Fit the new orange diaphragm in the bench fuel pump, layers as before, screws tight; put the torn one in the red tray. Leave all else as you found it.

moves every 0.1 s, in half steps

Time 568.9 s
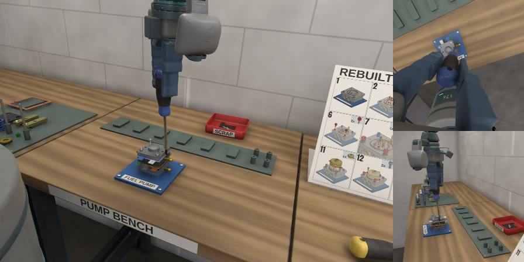C525 R489541378500600500548500413031e437411331

hold
hold
hold
hold
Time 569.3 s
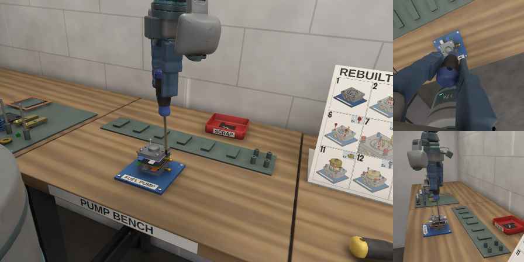C525 R489541378500600500549500413031e437411331

hold
hold
hold
hold
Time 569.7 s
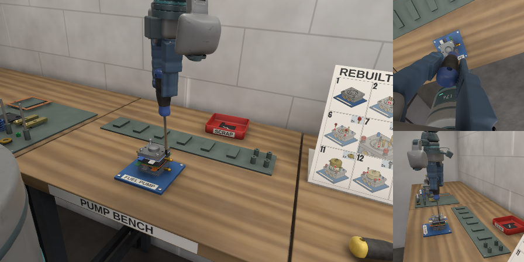C525 R489541378500600500548500413031e437411331

R499496497
R502494497
R502482497
R498470499501502498500
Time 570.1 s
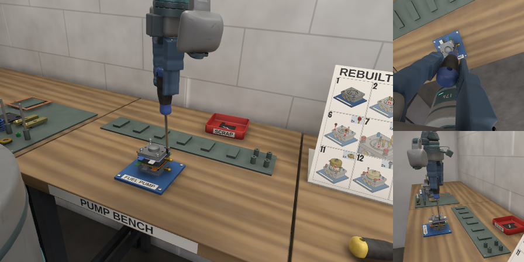C525 R490539378500600500548500412031e436411331

R479464513501514494500
R455466532503528490500
R430478552504542484500
R417488564504552480500
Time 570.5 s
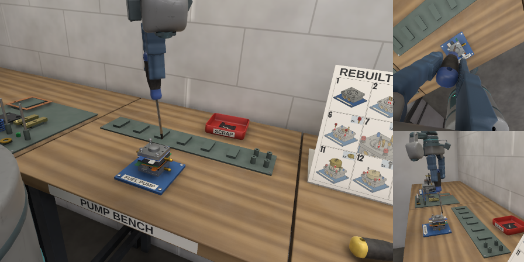C525 R480534386509600501528499404031e428409328

R410496570505558479500
R407498570503560480500
R406502568501562480500
R410508568499560480500
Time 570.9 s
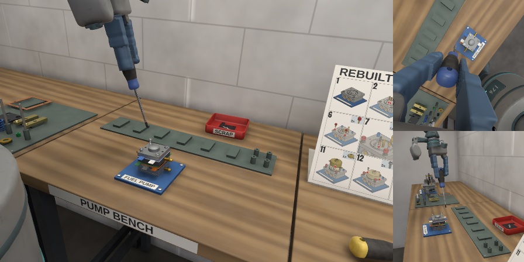C525 R462534401525597495486499401031e421409334

R424536556499550482500
R443562541497538486500
R467578522498524492500
R482574510501514497500
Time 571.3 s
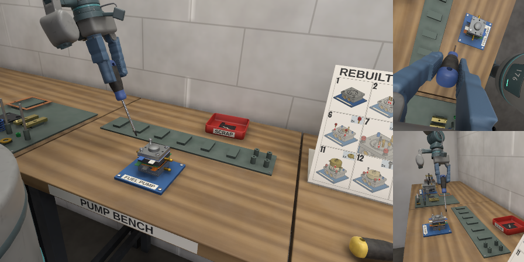C525 R451547409532594487463499407031e418415351

R492564501
R496552500
R483542505503500507500
R466538512506500515500
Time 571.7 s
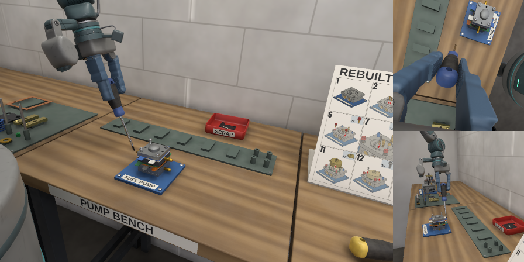C525 R448557410529595488461500408031e419420360

R451538518509500522500
R444550521512500528500
R445556523512500530500
R448558520512500530500
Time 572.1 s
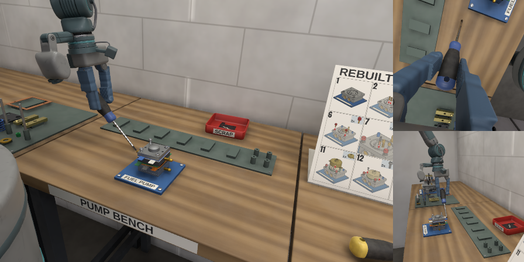C525 R437567415514599494461500408031e419423365

R453560517512500528500
R459562515510500524500
R464566513507500517500
R470568510
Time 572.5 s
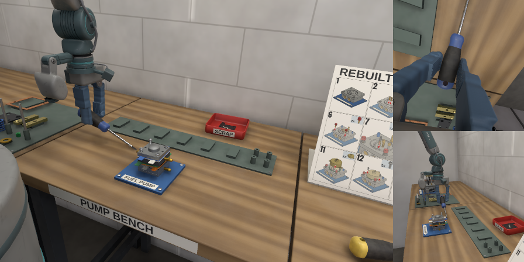C525 R429580418502600499461500408032e421429373

R477564507502500506500
R484552504
R492532501
R495516498
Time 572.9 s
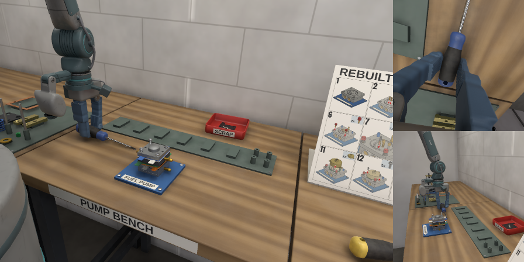C525 R426589419501600500461500408031e420437381

hold
hold
hold
hold
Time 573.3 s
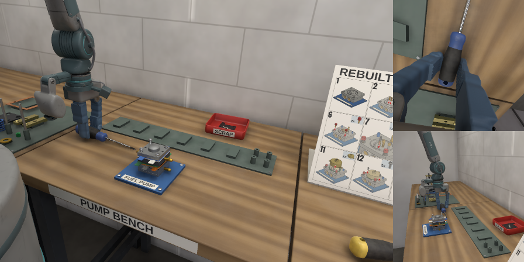C525 R426590419501600500461500408031e420437381

R499500498501502502515
R498500496
R498498496501500502500
R500494496
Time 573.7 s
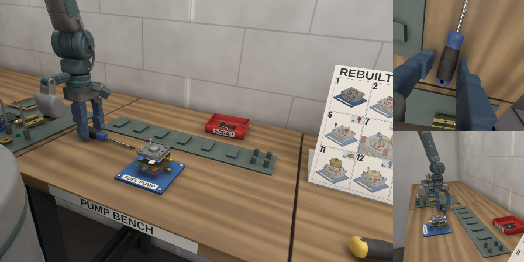C525 R426590419500600500461500408046e420437381

R500480496
R501464497
R507446495499506498500
R515434489495514493522
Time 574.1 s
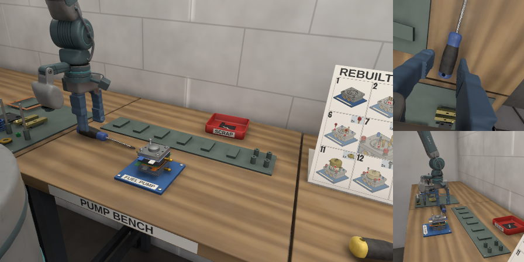C525 R427582418501600500459500409046e420433377

R539432474485534480500
R564440461475556470500
R585458451465576462500
R594472446455586461500
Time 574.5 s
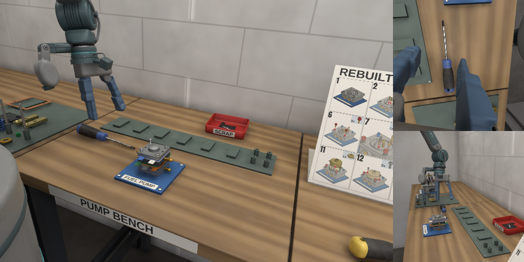C525 R440572411517596477425497434068e420429372

R593484441447588465500
R589490440442588473500
R583492440441586484500
R582492442439584491500
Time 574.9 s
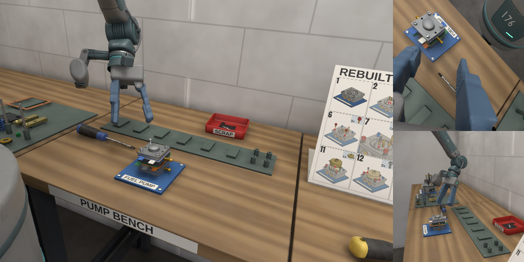C525 R458569400503576435400497492068e434443383

R580492445443578499500
R579494448450570506500
R565500458462552507500
R548510467477532505500
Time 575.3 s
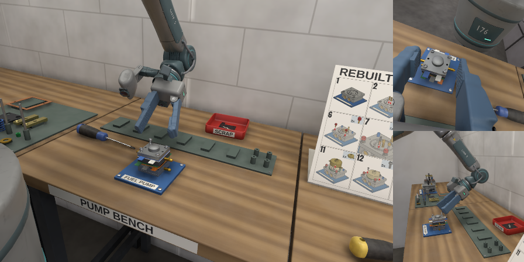C525 R473569390469552421407499536068e457462387

R524512482490514501500
R507510491
hold
R497502499
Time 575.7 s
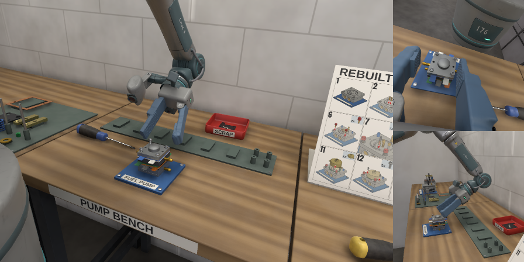C525 R475571389466550421408500540068e462467386

hold
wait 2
R499506498498500501495
R499516498
R500528500
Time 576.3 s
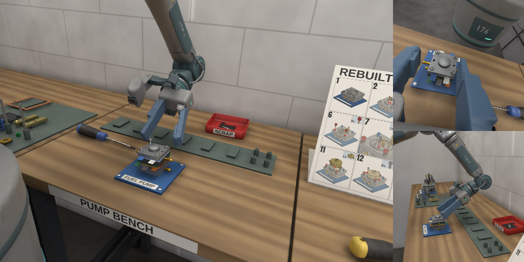C525 R475572389466550420408500539068e462469387

R500532500
R499530498
R499524496
R500514496502500499495
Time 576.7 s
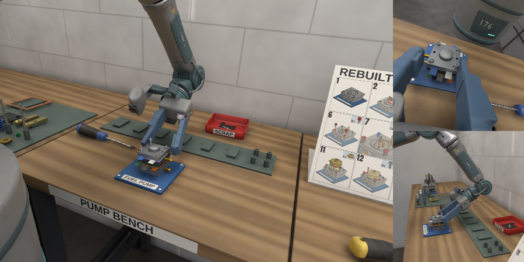C525 R475579389466549420408500539063e463474388

R501506497
hold
R503500497
hold
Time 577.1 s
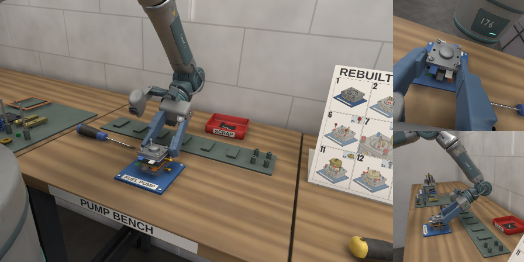C525 R475580389465550420408499539058e464475388

R501498497499500498496
R501498497
R501498497500500500500
R501498497500500500490
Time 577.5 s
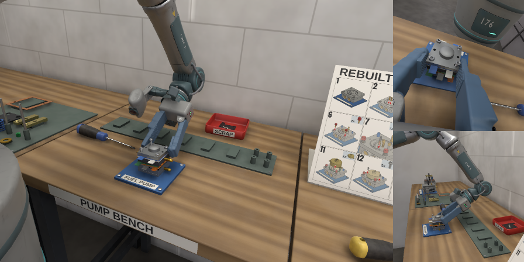C525 R475580389466550420408500539056e463475389

hold
hold
hold
hold
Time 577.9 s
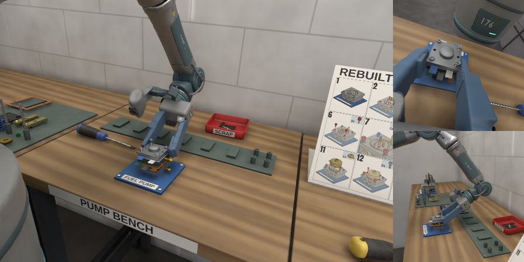C525 R475580389466549420408500539055e463475389

hold
R501496497
R501494497
R501490497
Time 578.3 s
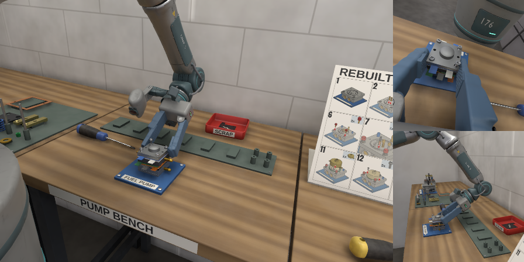C525 R475580389466550420408500539055e463475389

R501488497
R501486497
R499498498
hold
